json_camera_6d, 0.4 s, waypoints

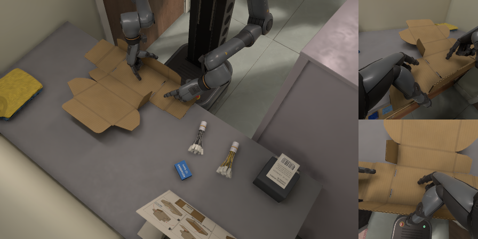R -144 -233 1347, 59 34 73, -68 70 22, 70, tips 17 -11 122, 29 107 123, 6 44 75, -13 40 67. L -6 -128 1308, -40 -7 91, 73 -63 27, 71, tips 17 13 122, 29 -106 124, 6 -44 75, -13 -40 67. Base. Camera 1146, 1 -45 -89
{"right": {"position": [-0.144, -0.233, 1.347], "rotation": [0.437, 0.628, -0.644, -0.680, 0.699, 0.222], "gripper": 0.070, "thumb": [0.017, -0.011, 0.122], "index": [0.029, 0.107, 0.123], "middle": [0.006, 0.044, 0.075], "ring": [-0.013, 0.040, 0.067]}, "left": {"position": [-0.006, -0.128, 1.308], "rotation": [-0.558, -0.772, -0.305, 0.726, -0.632, 0.272], "gripper": 0.071, "thumb": [0.017, 0.013, 0.122], "index": [0.029, -0.106, 0.124], "middle": [0.006, -0.044, 0.075], "ring": [-0.013, -0.040, 0.067]}, "base": [0.000, 0.000, 0.000]}

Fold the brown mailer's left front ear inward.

{"right": {"position": [-0.145, -0.230, 1.357], "rotation": [0.432, 0.645, -0.631, -0.676, 0.694, 0.247], "gripper": 0.054, "thumb": [0.017, -0.007, 0.123], "index": [0.029, 0.106, 0.123], "middle": [0.006, 0.044, 0.075], "ring": [-0.013, 0.040, 0.067]}, "left": {"position": [-0.038, -0.120, 1.307], "rotation": [-0.693, -0.607, -0.389, 0.500, -0.794, 0.347], "gripper": 0.071, "thumb": [0.017, 0.012, 0.122], "index": [0.029, -0.106, 0.123], "middle": [0.006, -0.044, 0.074], "ring": [-0.013, -0.040, 0.067]}, "base": [0.000, 0.000, 0.000]}
